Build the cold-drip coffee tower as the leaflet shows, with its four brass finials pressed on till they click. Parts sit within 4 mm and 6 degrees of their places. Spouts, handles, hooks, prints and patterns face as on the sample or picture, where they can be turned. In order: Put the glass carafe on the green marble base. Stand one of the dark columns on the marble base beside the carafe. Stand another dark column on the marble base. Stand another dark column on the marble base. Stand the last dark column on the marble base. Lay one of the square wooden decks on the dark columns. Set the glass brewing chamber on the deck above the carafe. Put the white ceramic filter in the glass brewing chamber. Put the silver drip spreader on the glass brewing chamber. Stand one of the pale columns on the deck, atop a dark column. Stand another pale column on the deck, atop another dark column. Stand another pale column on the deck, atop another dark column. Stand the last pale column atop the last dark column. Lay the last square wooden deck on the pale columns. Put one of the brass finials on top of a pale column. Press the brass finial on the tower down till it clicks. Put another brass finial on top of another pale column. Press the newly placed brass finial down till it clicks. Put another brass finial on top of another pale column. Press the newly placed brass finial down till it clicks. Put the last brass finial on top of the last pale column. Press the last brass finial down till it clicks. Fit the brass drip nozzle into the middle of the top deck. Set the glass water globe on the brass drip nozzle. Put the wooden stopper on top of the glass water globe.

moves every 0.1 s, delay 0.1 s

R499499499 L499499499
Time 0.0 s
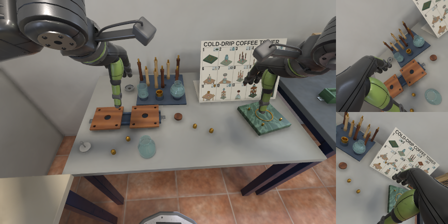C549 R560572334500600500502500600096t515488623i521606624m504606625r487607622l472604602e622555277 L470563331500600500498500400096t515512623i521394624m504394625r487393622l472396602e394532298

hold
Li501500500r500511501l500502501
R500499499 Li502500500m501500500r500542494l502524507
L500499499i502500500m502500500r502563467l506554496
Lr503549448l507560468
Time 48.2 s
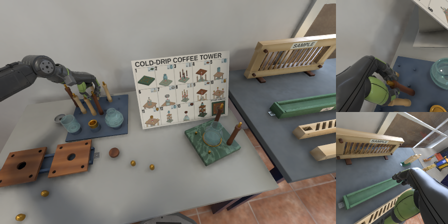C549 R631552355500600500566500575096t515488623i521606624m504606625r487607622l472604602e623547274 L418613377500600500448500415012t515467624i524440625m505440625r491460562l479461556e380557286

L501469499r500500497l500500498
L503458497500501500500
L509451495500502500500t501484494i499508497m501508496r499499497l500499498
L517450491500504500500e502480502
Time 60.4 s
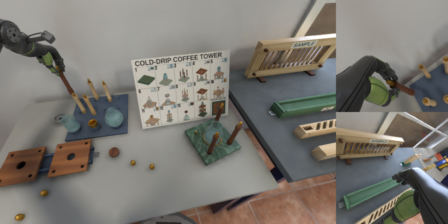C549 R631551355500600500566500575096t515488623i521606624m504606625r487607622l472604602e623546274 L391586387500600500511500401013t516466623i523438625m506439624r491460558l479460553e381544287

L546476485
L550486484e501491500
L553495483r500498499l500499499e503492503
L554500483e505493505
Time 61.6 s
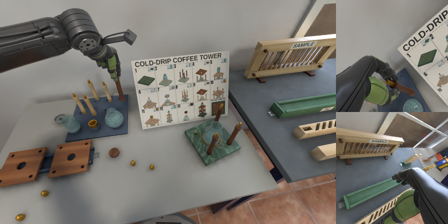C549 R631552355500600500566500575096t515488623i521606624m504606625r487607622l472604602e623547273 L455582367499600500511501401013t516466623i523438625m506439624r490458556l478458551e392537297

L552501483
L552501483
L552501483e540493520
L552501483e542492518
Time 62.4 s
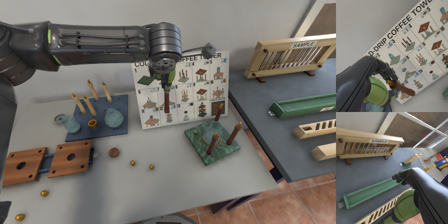C549 R631552355500600500566500575096t515488623i521606624m504606625r487607622l472604602e623547274 L504584352500600500511500401013t515466623i523439625m506439624r490457556l478458551e429532315

L551506483e550500505
L549513483
L540524486
L529533490e532531503
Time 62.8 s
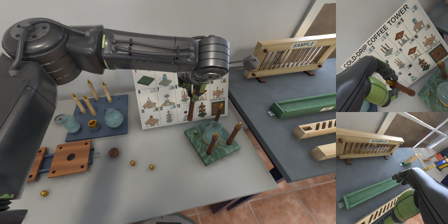C549 R631552355500600500566500575096t515488623i521606624m504606625r487607622l472604602e623547274 L524591345500600500511500401013t515466623i523439625m506439624r490457556l478458551e449535316

L515531495e517538504
L504524497e506534503
L499512499
hold
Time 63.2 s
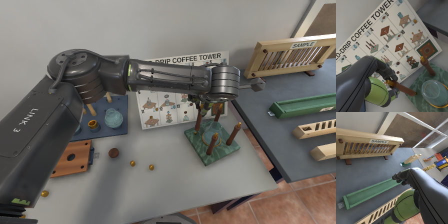C549 R630552355500600500566500575096t515488623i521606624m504606625r487607622l472604602e623547273 L529602344500600500511500401013t515466623i523439625m506439624r490457556l478458551e453548317

hold
hold
hold
hold
hold
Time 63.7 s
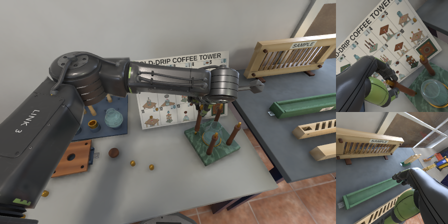C549 R630552355500600500566500575096t515488623i521606624m504606625r487607622l472604602e623547274 L529602344500600500511500401013t515466623i523439625m506439624r490457556l478458551e453548318

L498499499
hold
hold
hold
L499504498502500500500
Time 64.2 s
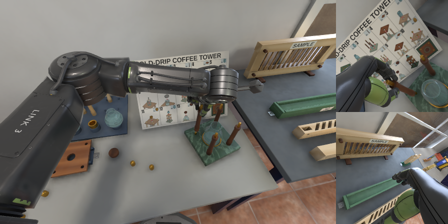C549 R630552355500600500566500575096t515488623i521606624m504606625r487607622l472604602e623547274 L528602344500600500511500401013t515466623i523439625m506439624r490457556l478458551e453548318

L499509497504500500500e501513501
L499511497504500500500e502517500
L499511498503500500500t502485495e502516499
Re499503502 L499510498
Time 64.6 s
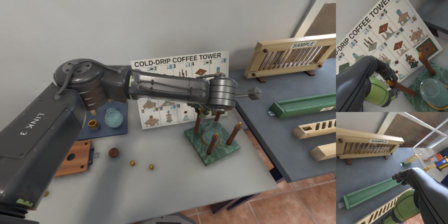C549 R630553355500600500566500575096t515488623i521606624m504606625r487607622l472604602e623547273 L528607344500600505511505401013t515466623i523439625m506439624r490457556l478458551e453554318

L500508499e502507499
Re499504502 L499510499e501504500
L499505500e501500500
L498508498e501511499
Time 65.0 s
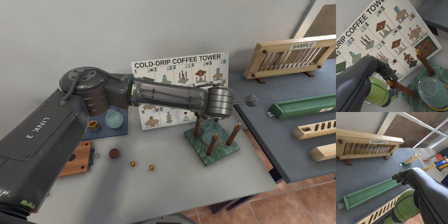C549 R630553355500600500566500575096t515488623i521606624m504606625r487607622l472604602e623547274 L529610344500600506511505401013t515466623i523439625m506439624r490457556l478458551e454555317

L499506499e501511499
hold
hold
L499500499
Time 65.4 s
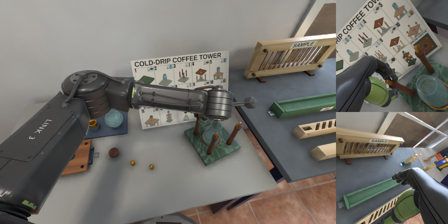C549 R631552355500600500566500575096t515488623i521606624m504606625r487607622l472604602e623547274 L529612344500600505511505401013t515466623i523439625m505439624r490457556l478458551e453558317

hold
Lt501489497i499507498m500506498
Lt500496499i500502499m500502499
L499499499t500501500i500499500m500499500
L499498499t500503500i500497500m500497500
L499496499t500503500i500496500m500496500
L499491499
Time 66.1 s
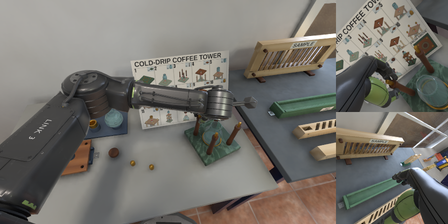C549 R630552355500600500566500575096t515488623i521606624m504606625r487607622l472604602e623547274 L529611343500600505511505401019t515470623i524436625m505436624r490457556l478458551e453558317

L499484499t500502500m500497500r500501502l500501501
L499480499t500503501i500499501m500498501r500504503l501503503
L499477499t500503501i500498501m501498501r500502506l501502505
L499474499t500503501m501498501r500501504
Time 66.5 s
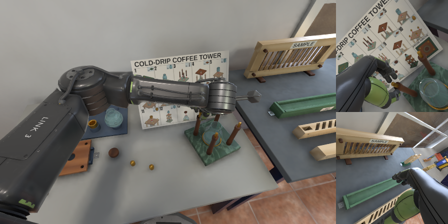C549 R630552355500600500566500575096t515488623i521606624m504606625r487607622l472604602e623547274 L529604343500600505511505401025t515473624i524433625m506433625r490460559l479461554e453555318

L499472499r500500503l500500502
L499475498r500500502l500500502e501485500
L499480499r500500502e503481499
L499488499r500500502l500500502
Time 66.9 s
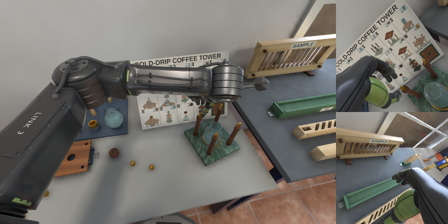C549 R630552355500600500566500575096t515488623i521606624m504606625r487607622l472604602e623547274 L529594343500600506511506401027t515474624i524432626m506432625r490460563l478461557e453548318

Lr500500502
Lr500500502l500500502
Lr500500502
hold
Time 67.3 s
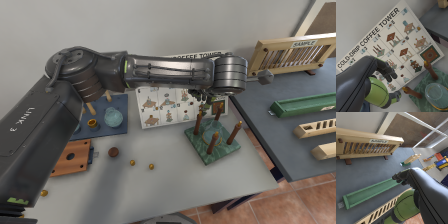C549 R630551355500600500566500575096t515488623i521606624m504606625r487607622l472604602e622546274 L529592343500600505511505401027t515474624i524432626m506432625r490460566l478461559e453546317

hold
Ll501500500 B496498497
B485492489
B471485480
B462479473
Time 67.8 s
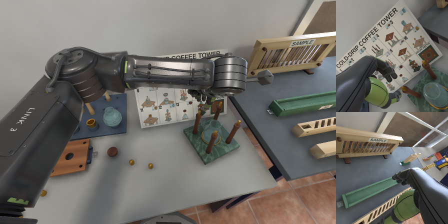C549 R631551354501600499566500576096t515488623i521606624m504606625r487607622l472604602e625546268 L529592342500600505511505401028t515474624i524432626m506432625r490460566l479461559e457545313

B459478471
B465482475
B479489485
hold
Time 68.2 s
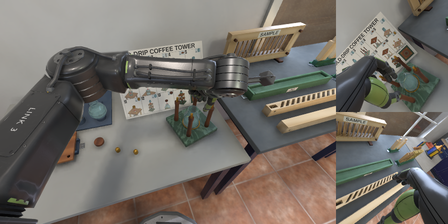C548 R630551355499600501566500575096t515488623i521606624m504606625r487607622l472604602e621547276 L528591344499600506511506401028t515474624i524432626m506432625r490460566l479461559e452546319

hold
hold
hold
hold
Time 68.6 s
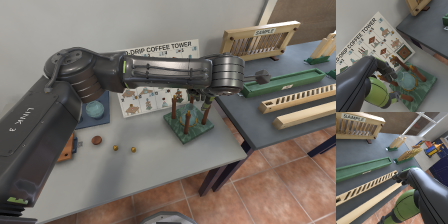C549 R630551355501600499566500576096t515488623i521606624m504606625r487607622l472604602e623546273 L528592343500600505511505401028t515474624i524432626m506432625r490460566l479461559e454546316

hold
hold
hold
hold
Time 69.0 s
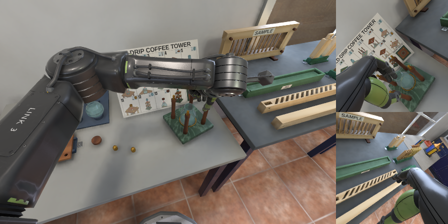C549 R630551355500600500566500575096t515488623i521606624m504606625r487607622l472604602e622547275 L529592343500600505511505401028t515474624i524432626m506432625r490460566l479461559e453546318

hold
L495492499t500510500i500489500m500490500e497489499
L487488500t500516500i500484500m500484500e490481499
L471493503e474488501
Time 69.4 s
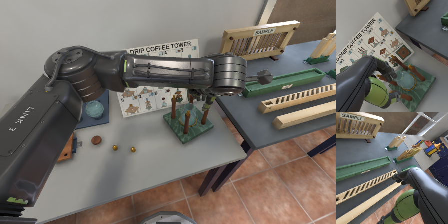C549 R631551355500600500566500575096t515488623i521606624m504606625r487607622l472604602e622546274 L527590344500600505511505401039t515479625i524426626m506426626r490460566l479461559e451541317

L457502506500499500500e460500502
L448510508t500503500e453507500
L446512508499498500500e450506496
L446511507499498500500
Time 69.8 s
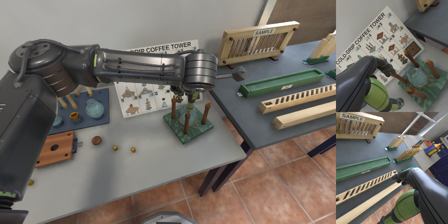C549 R630551355500600500566500575096t515488623i521606624m504606625r487607622l472604602e622547274 L509592347500600505512505401059t515490624i524416626m506416625r490460566l479461559e431543317

L447511507499498500500
L447511507499498500500
L446512506499497500500
L446512505
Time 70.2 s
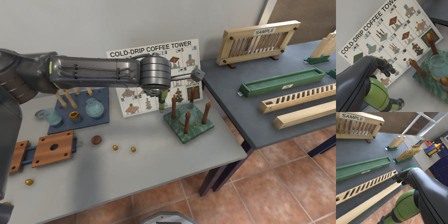C549 R631550355500600500566500575096t515488623i521606624m504606625r487607622l472604602e622546275 L486597350500600504515504401060t515491624i524416626m506416625r490460566l479461559e411546311

L445512504500498500500
L445512502500498500500
L446512500499497500500
L446513498499497500500e463504469
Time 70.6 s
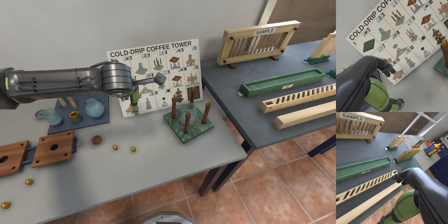C549 R631550355500600500566500575096t515488623i521606624m504606625r487607622l472604602e623546275 L463602352500600503518503402060t515491624i524416626m506416625r490460566l479461559e392551299

L446512497
L446512495500498500500
L446513493499497500500
L446512492
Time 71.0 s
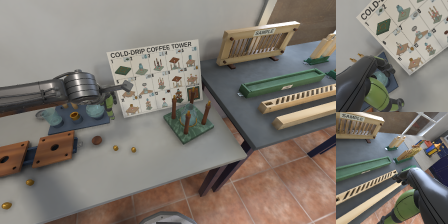C549 R631551355500600500566500575096t515488623i521606624m504606625r487607622l472604602e623547274 L441609351500600502522502402060t515491624i524416626m506416625r490460566l479461559e378553283

L447512490499498500500
L447512488500497500500
L448512488500497500500
L448511487499498500500
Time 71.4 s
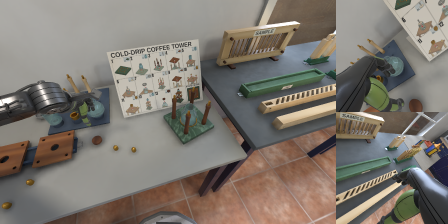C549 R631551355500600500566500575096t515488623i521606624m504606625r487607622l472604602e623547274 L418614347500600502525502403060t515491624i524416626m506416625r490460566l479461559e369554265

L447512487499498500500
L448513487500498500500
L449514487500498500500
L455520488500498500500
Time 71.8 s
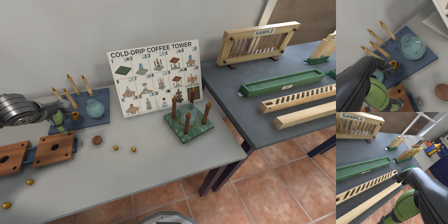C549 R631551355500600500566500575096t515488623i521606624m504606625r487607622l472604602e623547275 L395620342500600500528500404060t515491624i524416626m506416625r490460566l479461559e365553250

L463526490
L477526494
L490521497
L498512499
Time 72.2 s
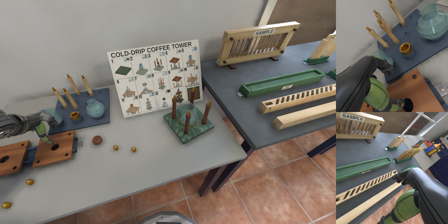C549 R631551355500600500566500575096t515488623i521606624m504606625r487607622l472604602e623547275 L382631338500600500529500404060t515491624i524416626m506416625r490460566l479461559e365554247

hold
hold
hold
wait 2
L502498500
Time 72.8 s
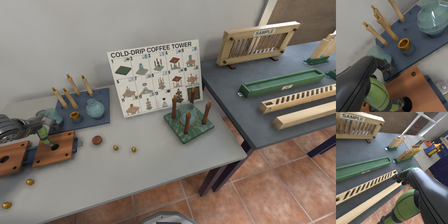C549 R631551355500600500566500575096t515488623i521606624m504606625r487607622l472604602e623547275 L382633338500600500529500404060t515491624i524416626m506416625r490460566l479461559e365554248

hold
hold
hold
L500505499
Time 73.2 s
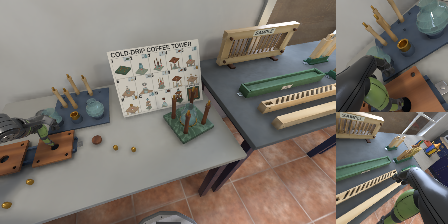C549 R631551355500600500566500575096t515488623i521606624m504606625r487607622l472604602e623547275 L382633338500600500529500404060t515491624i524416626m506416625r490460566l479461559e365554248

L501511499500501500500
L501513499
L500510499
L500506499
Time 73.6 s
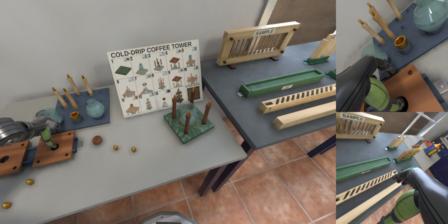C549 R631551355500600500566500575096t515488623i521606624m504606625r487607622l472604602e623547275 L383638338500600500528500404060t515491624i524416626m506416625r490460566l479461559e365555250

hold
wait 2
Lt500494500i500505500m500505500
hold
Li500505500m500505500
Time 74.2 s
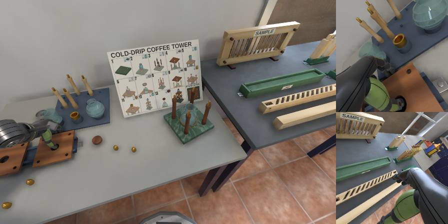C549 R631551355500600500566500575096t515488623i521606624m504606625r487607622l472604602e623547275 L383639338500600500528500404058t515490625i524417626m506417625r490460566l479461559e365555250

Lt500496500i500504500m500505500
Lt500496500m500503500
Lt501483497i499508499m500507498r500500498l500500498
Lt502472493i499513497m499512496r500500497
Lt502471493i499514497m499513496l501500497
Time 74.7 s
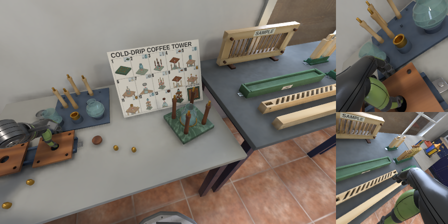C549 R631551355500600500566500575096t515488623i521606624m504606625r487607622l472604602e623547275 L383638338500600500528500404046t515483624i524423625m506423625r490460564l479461558e365555250

L501494499t502474494m500514496r500500497
L501485500t501478495i499513498m500512497r500500497l501500497
L506474501t501481497i499511499m500510498r500500497
L515464502500499500500t501484497i499509499m499508498r500500497l500500498
